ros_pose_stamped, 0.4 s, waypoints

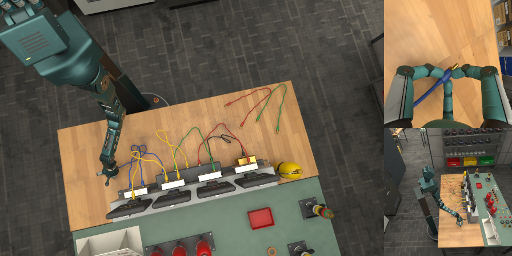R 289 -386 39, -20 -56 -80, -95 -9 30, 17, tips 0 -18 136, 13 8 134, -16 9 136. Base. Camera 571 113 1482, -11 9 -99, 62 78 0
pose: {position: {x: 0.2886, y: -0.3862, z: 0.0386}, orientation: {x: 0.730, y: -0.607, z: 0.111, w: 0.294}}
gripper: {position: 0.0174}
thumb: {thumb_x: 0.0000, thumb_y: -0.0176, thumb_z: 0.1359}
index: {index_x: 0.0133, index_y: 0.0077, index_z: 0.1345}
middle: {middle_x: -0.0156, middle_y: 0.0090, middle_z: 0.1360}
base: {forward: 0.0000, left: 0.0000, turn_left: 0.000}

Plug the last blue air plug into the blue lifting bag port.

pose: {position: {x: 0.2864, y: -0.3870, z: 0.0392}, orientation: {x: 0.730, y: -0.607, z: 0.111, w: 0.295}}
gripper: {position: 0.0021}
thumb: {thumb_x: 0.0000, thumb_y: -0.0149, thumb_z: 0.1346}
index: {index_x: 0.0119, index_y: 0.0065, index_z: 0.1344}
middle: {middle_x: -0.0115, middle_y: 0.0059, middle_z: 0.1332}
base: {forward: 0.0003, left: 0.0000, turn_left: 0.000}
